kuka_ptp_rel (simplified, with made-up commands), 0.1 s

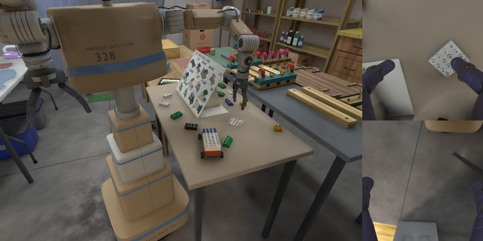R joints -41 144 58 126 -67 30 85, 318 -259 307, 0 0 -100, 0 100 0, 126, tips 0 -74 146, 0 74 147. L joints 101 86 -125 104 -65 -5 -91, 252 531 84, 1 0 -100, 95 -31 1, 75, tips 0 46 146, 0 -46 146. Torso joints 529. Base. Camera 933 -205 604, -73 41 -54, 50 86 -3

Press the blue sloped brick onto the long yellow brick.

R: PTP_REL {A1 -0.03, A2 0.02, A3 -0.02, A4 -0.06, A5 0.00, A6 0.00, A7 -0.05}
L: PTP_REL {A1 -0.77, A2 4.89, A3 0.74, A4 0.54, A5 -0.17, A6 -0.96, A7 -4.32}
L: GRIP(75.4)
